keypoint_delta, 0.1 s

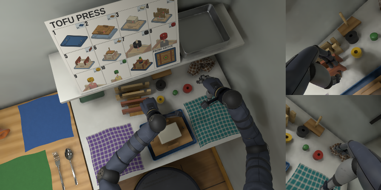R 303 1005 328, 0 100 0, -33 0 94, 96, tips 15 -12 123, 21 106 124, 4 106 125, -13 107 122, -28 104 102. L 52 1069 258, 0 100 0, 26 0 -97, 22, tips 15 -27 124, 24 -65 125, 6 -65 125, -10 -40 65, -21 -39 59. Base. Camera 1180, 1 96 30, 100 -1 0

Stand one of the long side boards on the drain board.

R500500500 L484501519503500496502500505t499501501i500498501m500498500r500500501l500500501
